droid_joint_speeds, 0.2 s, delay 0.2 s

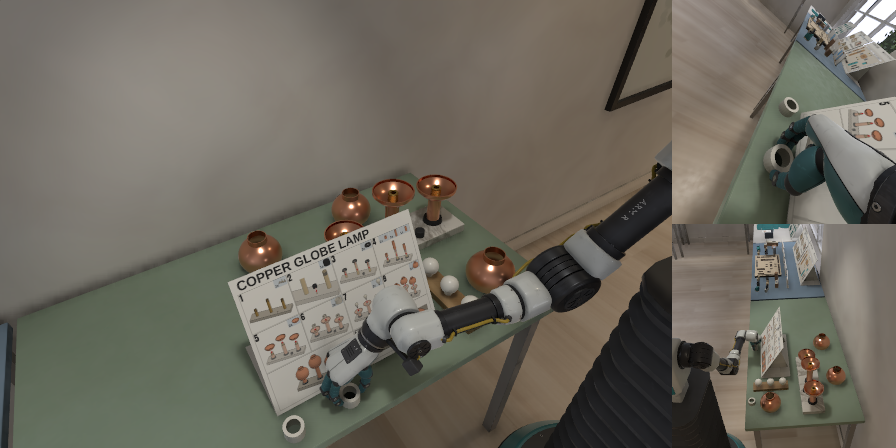R joints 29 8 61 9 -53 -4, 601 -297 30, 0 0 -100, 100 0 0, 36, tips 15 21 124, 24 72 126, 6 72 125, -10 40 62, -21 40 55. Torso joints 418. Base. Camera 762 130 857, -26 -73 -64, -93 38 -5

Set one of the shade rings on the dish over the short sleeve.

[-0.05, 0.37, 0.76, 0.46, -0.72, -0.15, 0.78, 0.000, 0.000, 0.000, 0.000, 0.000, 0.000, 0.000, 0.000, 0.000, 0.000, 0.004, -0.007, -0.002, 0.005, -0.006, 0.000, 0.000, 0.000, 0.00]
